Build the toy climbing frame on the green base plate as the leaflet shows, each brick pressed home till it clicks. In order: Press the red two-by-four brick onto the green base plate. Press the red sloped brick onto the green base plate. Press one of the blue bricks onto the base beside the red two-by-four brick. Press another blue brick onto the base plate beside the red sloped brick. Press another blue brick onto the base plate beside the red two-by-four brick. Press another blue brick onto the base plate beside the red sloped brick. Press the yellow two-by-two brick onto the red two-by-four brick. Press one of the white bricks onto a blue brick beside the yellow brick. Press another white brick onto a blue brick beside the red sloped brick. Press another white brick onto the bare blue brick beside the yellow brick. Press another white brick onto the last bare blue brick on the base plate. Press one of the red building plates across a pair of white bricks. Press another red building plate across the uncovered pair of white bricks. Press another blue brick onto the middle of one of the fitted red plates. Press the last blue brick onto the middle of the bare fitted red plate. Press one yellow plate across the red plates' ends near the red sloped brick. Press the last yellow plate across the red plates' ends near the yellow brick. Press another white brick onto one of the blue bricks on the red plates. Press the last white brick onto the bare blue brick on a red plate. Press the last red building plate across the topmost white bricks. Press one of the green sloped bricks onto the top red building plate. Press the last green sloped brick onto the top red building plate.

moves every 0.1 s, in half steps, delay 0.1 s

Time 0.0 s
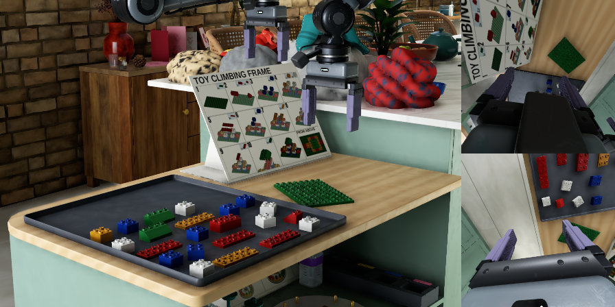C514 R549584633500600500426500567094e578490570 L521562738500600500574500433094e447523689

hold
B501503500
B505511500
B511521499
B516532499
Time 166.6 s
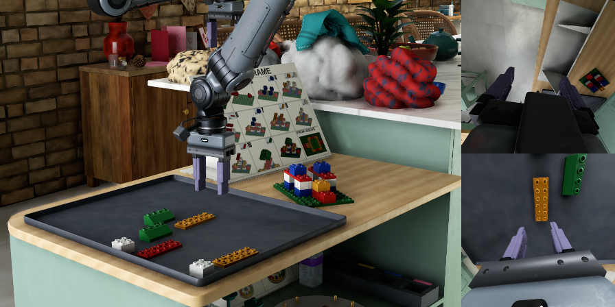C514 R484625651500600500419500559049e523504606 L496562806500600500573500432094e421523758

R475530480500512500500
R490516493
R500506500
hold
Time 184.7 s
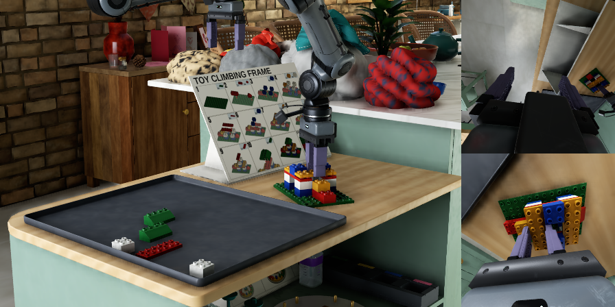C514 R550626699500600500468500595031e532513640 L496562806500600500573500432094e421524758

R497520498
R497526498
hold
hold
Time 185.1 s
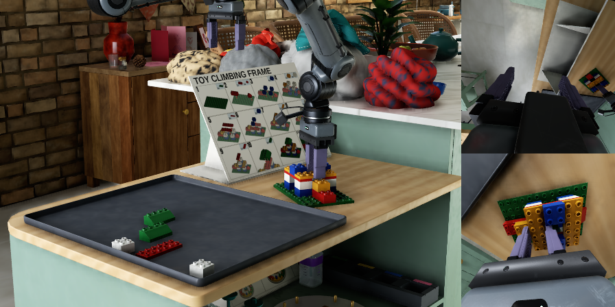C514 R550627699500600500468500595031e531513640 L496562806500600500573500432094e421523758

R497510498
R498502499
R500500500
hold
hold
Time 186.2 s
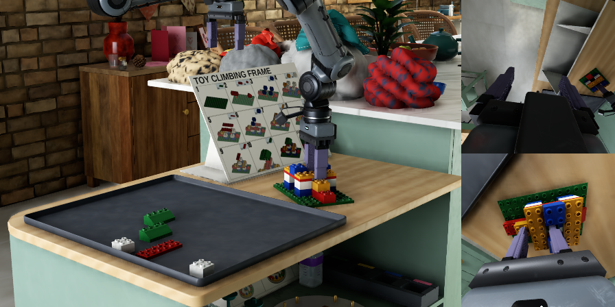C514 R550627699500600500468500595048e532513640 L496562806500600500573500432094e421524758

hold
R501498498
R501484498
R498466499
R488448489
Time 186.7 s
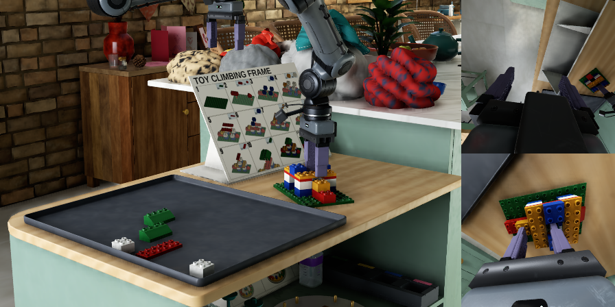C514 R550623699500600500468500595048e533512638 L496562806500600500573500432094e421524758

R472440474500498500500
R449460454500494500500e506472437
R430486436499492502500e499474434
R418498428499490502500e491476431
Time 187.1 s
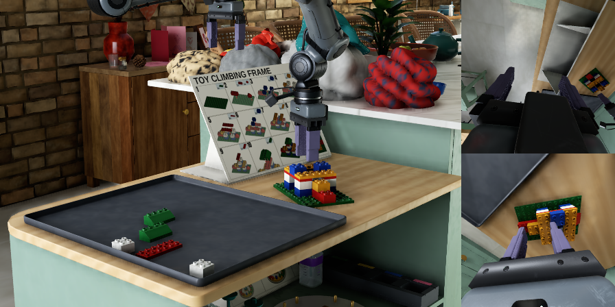C514 R541615691501600500465500594048e534508628 L496562806500600500573500432094e421523758

R418500428500490500500e489474434
R418502428500492500500
R421504428500492500500
R421506428500490500500
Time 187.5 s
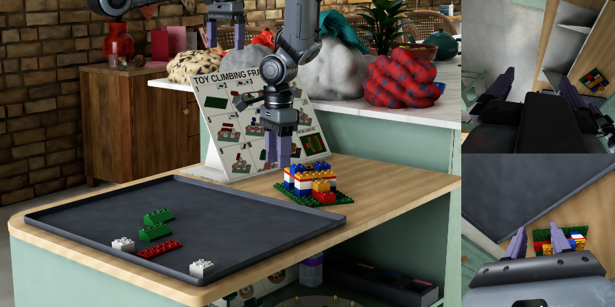C514 R521615673501600500458501591048e531501611 L496562806500600500573500432094e421523758

R420506429502490501500
R420506429502490501500
R421506428500490500500
R421506428500492500500
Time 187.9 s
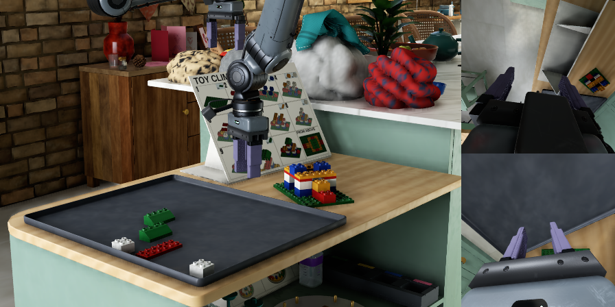C514 R503616657500600500451500587048e527495601 L496562806500600500573500432094e421523758

R420508429500492500500e485488476
R420510429500490500500e485494480
R422510430500490500500
R421510428500492500500
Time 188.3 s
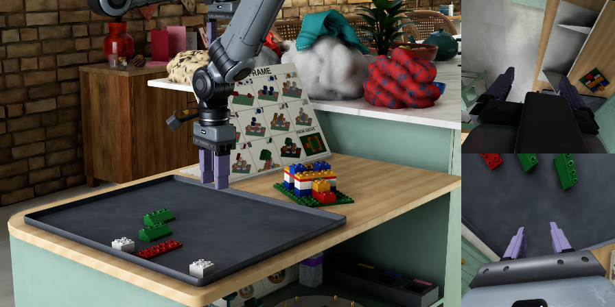C514 R485618641500600500445500584048e523494596 L496562806500600500573500432094e421524758

R423512429500492500500
R422514430500490500500
R422514430501490498500
R422516430501492498500
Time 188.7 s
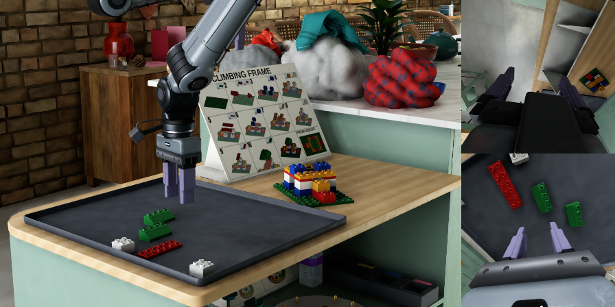C514 R470621627500600500440500580048e517496593 L496562806500600500573500432094e421524758

R423518429500492500500e454524493
R423522431500492500500e451526498
R427526434500492500500e443528498
R441532448500492500500
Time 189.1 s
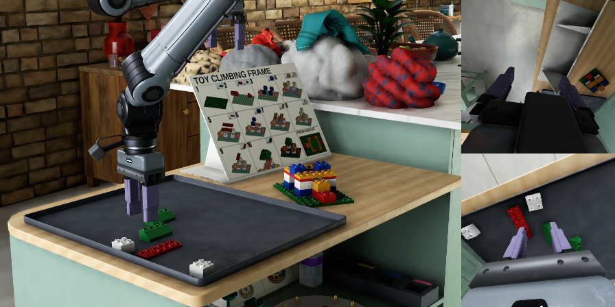C514 R451626609500600500434500575048e503502591 L496562806500600500573500432094e421523758

R462532467500494500500
R483522486
R496510495
hold
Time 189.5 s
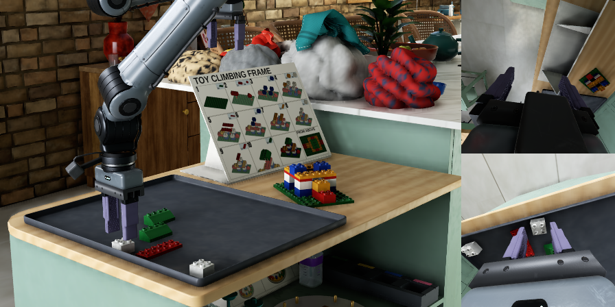C514 R445631604500600500432500574048e497506591 L496562806500600500574500432094e421523758

hold
hold
R502506501
R503514502
R502520504
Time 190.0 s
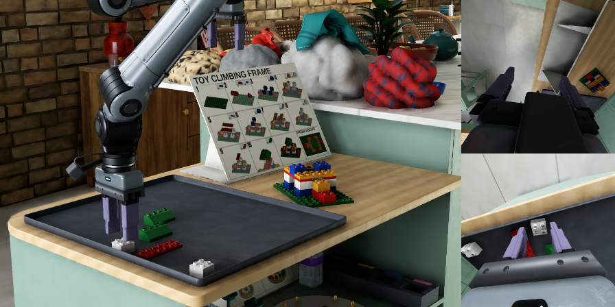C514 R446632604500600500432500574048e496507592 L496562806500600500573500432094e421524758

R501524503
R501520503
R502512501
R502506501
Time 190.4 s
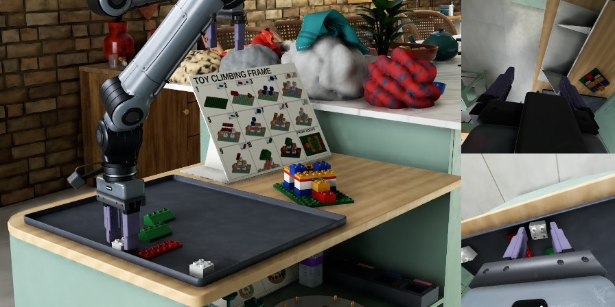C514 R446636605500600500432500574048e495508593 L496562806500600500573500432094e421524758

R500502500
hold
hold
R498500499500502500473
hold
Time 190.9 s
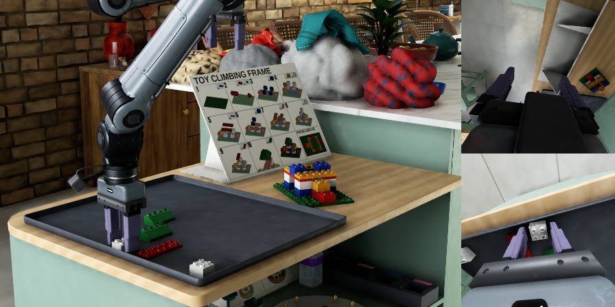C514 R446637605500600500433500574048e494509594 L496562806500600500573500432094e421524758

R500500500
hold
hold
hold
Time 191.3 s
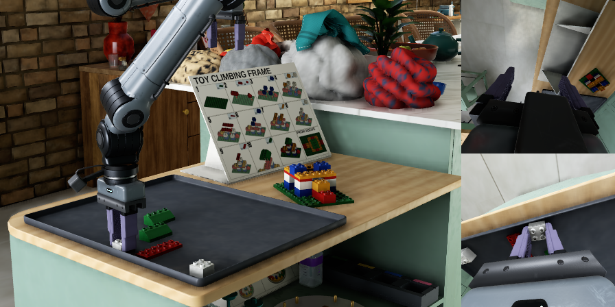C514 R446637605500600500433500574031e494509593 L496562806500600500573500432094e421524758

R500492500
R500476500
R510460509500496500500
R527450528500488500500
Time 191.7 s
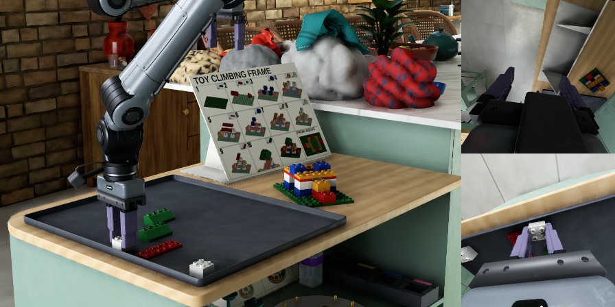C514 R446634605500600500433500574031e495507593 L496562806500600500573500432094e421524758

R547452548500482500500e562474501
R561462563500478500500
R567474572500476500500
R569480573500476500500
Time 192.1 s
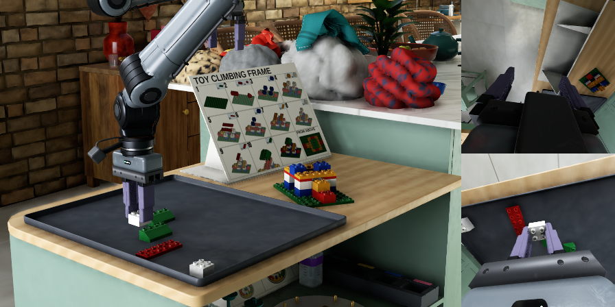C514 R455624615500600500424500565031e508502592 L496562806500600500573500432094e421524758

R569484573500476500500
R569484573500474500500
R570486576500474500500
R571488574500476500500e543490526
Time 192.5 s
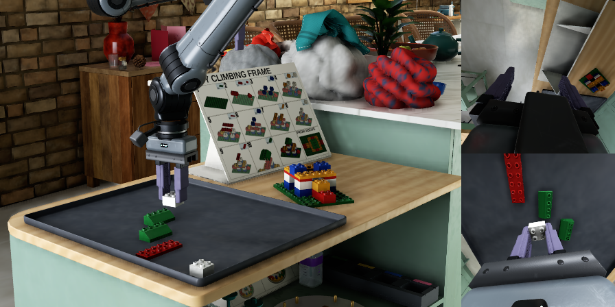C514 R471620631500600500413500549031e518498595 L496562806500600500573500432094e421524758

R571488574500476500500
R571490574500476500500
R569492573499476502500
R569492573499476502500
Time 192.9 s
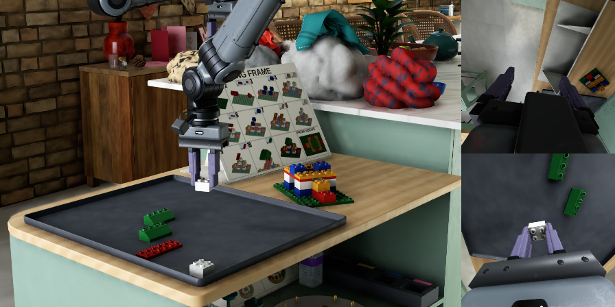C514 R488617650501600500404501529031e528496603 L496562806500600500573500432094e421523758

R571492574500476500500
R571492574500476500500
R569492573500474500500e525512546
R569494573500474500500
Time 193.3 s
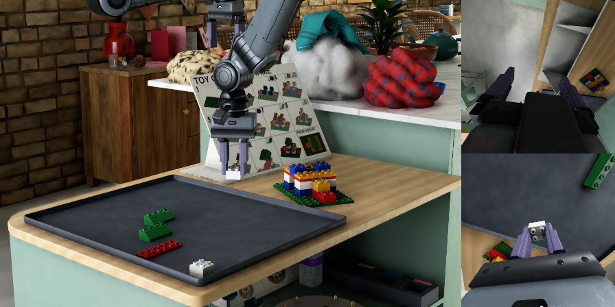C514 R502616665500600500401500513031e531498608 L496562806500600500573500432094e421523758

R570494576500476500500
R569496573499476502500
R569496573500476500500
R571498574500476500500
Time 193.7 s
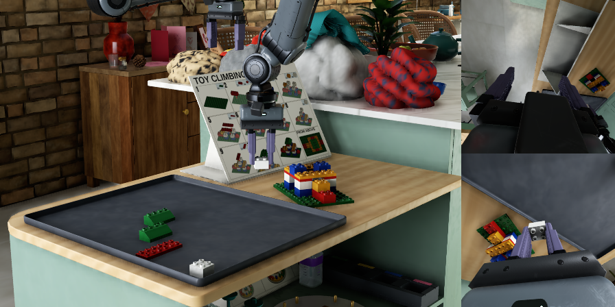C514 R520614683500600500400500491031e537502623 L496562806500600500573500432094e421523758

R569500573498476499500
R569500573500476500500
R555506561500480500500
R540512541500486500500
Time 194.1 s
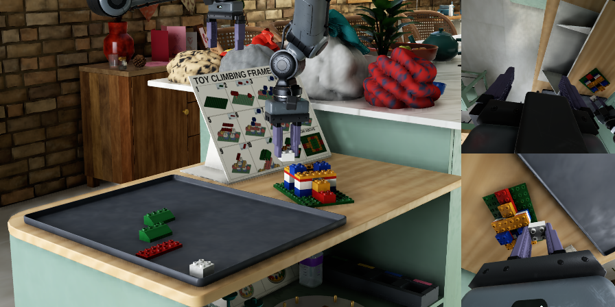C514 R535614699500600500404500473031e539505637 L496562806500600500574500432094e421523758

R522514522501492498500
R509510508
R502506501
hold
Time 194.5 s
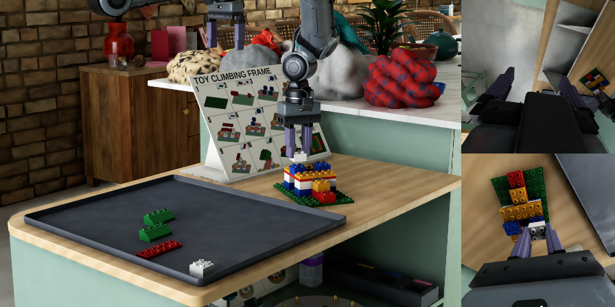C514 R539617704500600500405500468031e539506640 L496562806500600500573500432094e421523758

hold
hold
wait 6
R500508500
R500514500499500502500
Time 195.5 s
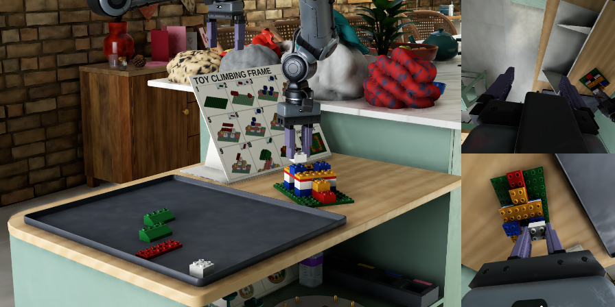C514 R539617704500600500405500468031e538507640 L496562806500600500573500432094e421523758

R498512499
R500508500
R500510500
R498514499
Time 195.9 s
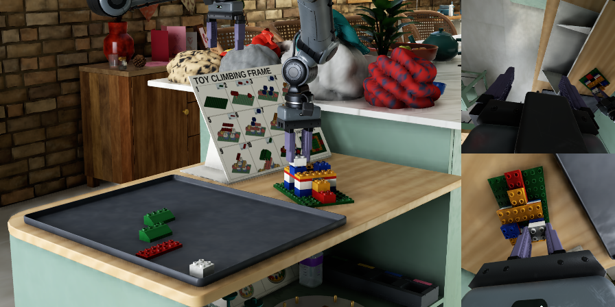C514 R539619704500600500405500468031e538507641 L496562806500600500573500432094e421523758

R498518499
R497522498
R497522498
hold
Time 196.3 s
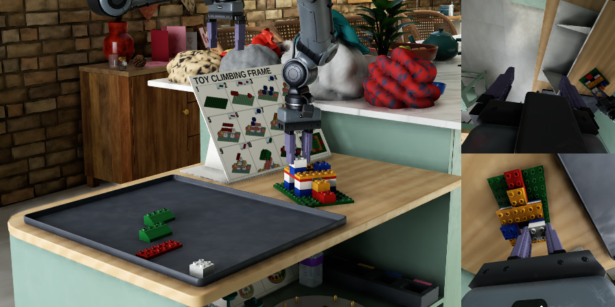C514 R540620704500600500405500468031e538508642 L496562806500600500574500432094e421523758

R498508499
R498502499e505496503
R498500499
hold
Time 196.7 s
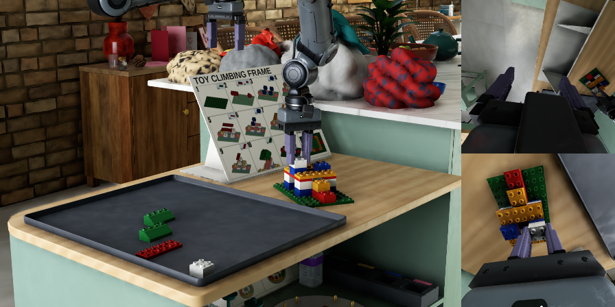C514 R539621704500600500405500468031e538507642 L496562806500600500574500432094e421524758

hold
R500500500498500499518
hold
R500500500500500500500
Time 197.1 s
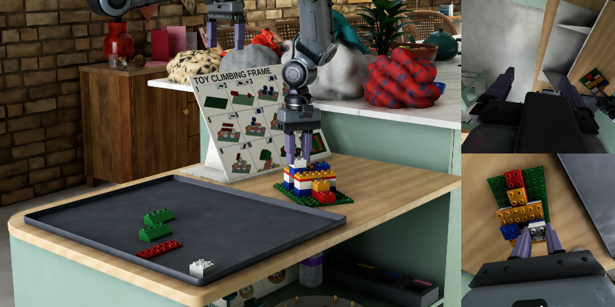C514 R539620704500600499405500468031e538507642 L496562806500600500573500432094e421524758

hold
hold
hold
R500498500
R500484500
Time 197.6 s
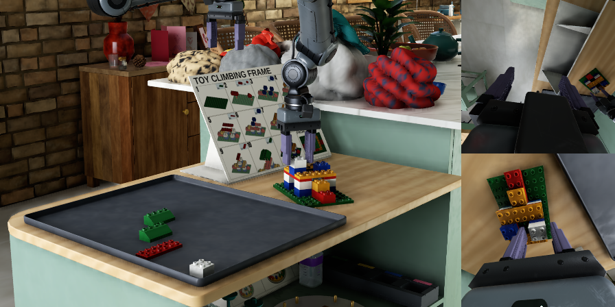C514 R539620704500600500405500468049e538507642 L496562806500600500573500432094e421524758

R499470494
R487470465500496500500
R470478429500490500500
R461486408500488500500
